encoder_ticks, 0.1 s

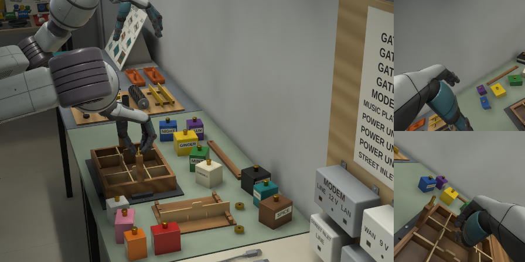R joints 142 26 -117 118 53 -71 101, 707 24 935, 10 -4 -99, 100 2 10, 10, tips 21 43 154, 34 73 154, 9 73 155. L joints 109 41 -35 99 56 -110 34, 784 274 1232, 0 0 -100, -100 0 0, 119, tips 22 14 152, 34 -129 154, 9 -130 154. Torso joints 377. Base. Camera 363 -1605 1708, 29 87 -40, 95 -32 -2
3662,2345,715,3390,2654,1242,3199,10,21,43,154,34,73,154,9,73,155,3293,2514,1649,3175,2689,798,2440,119,22,14,152,34,-129,154,9,-130,154,377,0,0,2048

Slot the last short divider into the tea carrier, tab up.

3692,2384,728,3401,2681,1273,3128,10,21,43,154,34,73,154,9,73,155,3295,2513,1648,3175,2688,796,2441,119,22,14,152,33,-130,154,9,-130,154,376,0,0,2048
